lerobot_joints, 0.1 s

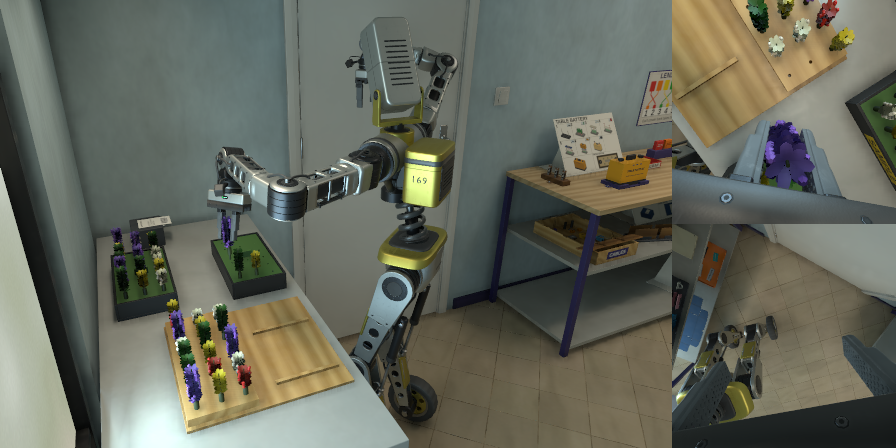R joints 10 128 18 104 -45 104 -157, 297 -358 475, 0 0 -100, 0 -100 0, 110. L joints 98 82 -93 114 81 -104 126, 357 434 242, -3 26 -96, 100 10 0, 28. Torso joints 459. Base. Camera -467 1410 839, 41 -81 -41, -89 -45 0
{"right_j1.pos": 9.9, "right_j2.pos": 128.4, "right_j3.pos": 17.7, "right_j4.pos": 104.2, "right_j5.pos": -44.8, "right_j6.pos": 103.6, "right_j7.pos": -157.4, "right_grip.pos": 100, "left_j1.pos": 98.1, "left_j2.pos": 82.3, "left_j3.pos": -92.7, "left_j4.pos": 114.2, "left_j5.pos": 80.9, "left_j6.pos": -103.7, "left_j7.pos": 125.7, "left_grip.pos": 26, "t1.pos": 458.6, "forward.pos": 0.0, "left.pos": 0.0, "turn_left.pos": 0.0}

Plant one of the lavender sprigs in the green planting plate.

{"right_j1.pos": 9.8, "right_j2.pos": 128.5, "right_j3.pos": 17.8, "right_j4.pos": 103.9, "right_j5.pos": -44.7, "right_j6.pos": 103.8, "right_j7.pos": -157.5, "right_grip.pos": 100, "left_j1.pos": 103.4, "left_j2.pos": 72.5, "left_j3.pos": -98.0, "left_j4.pos": 111.3, "left_j5.pos": 84.4, "left_j6.pos": -103.3, "left_j7.pos": 132.8, "left_grip.pos": 1, "t1.pos": 456.6, "forward.pos": -0.1, "left.pos": 0.0, "turn_left.pos": 0.0}
